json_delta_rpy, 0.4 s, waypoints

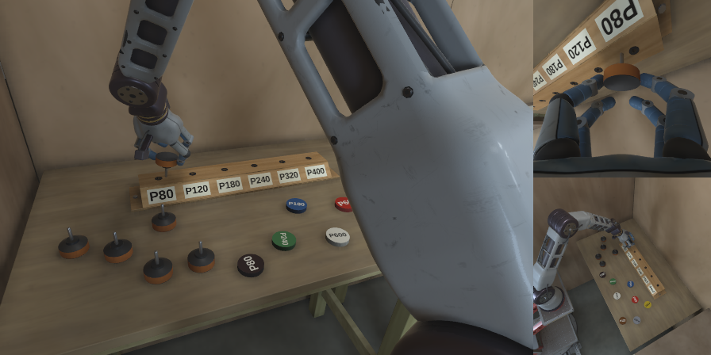R 955 131 112, 54 -21 -82, 50 86 10, 45, tips 18 -30 147, 18 31 147, -18 18 144, -18 -19 144. Camera 223 207 465, 79 -35 -50, -38 -92 6

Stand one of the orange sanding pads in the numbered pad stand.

{"arm": {"position": {"x": 16.1, "y": 21.7, "z": 1.9}, "rotation": {"roll": -7.7, "pitch": -2.2, "yaw": 4.7}, "grip": 0.24, "thumb": {"thumb_x": 0.0, "thumb_y": 4.4, "thumb_z": -0.8}, "index": {"index_x": 0.0, "index_y": -6.4, "index_z": -1.0}, "middle": {"middle_x": 0.0, "middle_y": 5.5, "middle_z": 1.5}, "ring": {"ring_x": 0.0, "ring_y": -5.3, "ring_z": 1.5}}}
